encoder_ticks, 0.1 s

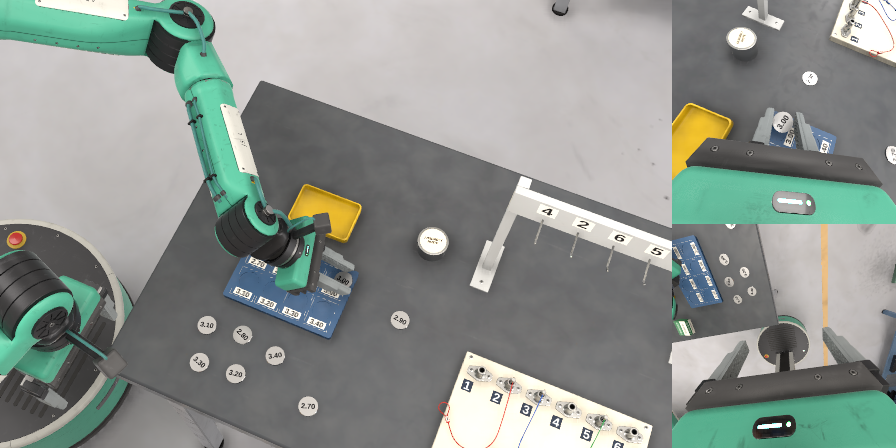R joints 100 30 -77 97 -79 106 -110, 568 -107 299, 0 0 -100, 0 -100 0, 110. L joints 63 31 -71 85 26 -74 69, 785 207 41, 67 18 -72, 25 -97 -1, 30. Torso joints 629. Camera 959 -246 1272, -16 39 -90, 92 39 0
3182,2389,1167,3153,1146,3254,792,110,2770,2401,1239,3016,2348,1201,2832,30,629

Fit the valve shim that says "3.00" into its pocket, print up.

3182,2389,1167,3153,1146,3254,791,110,2752,2415,1237,3042,2328,1203,2849,22,629
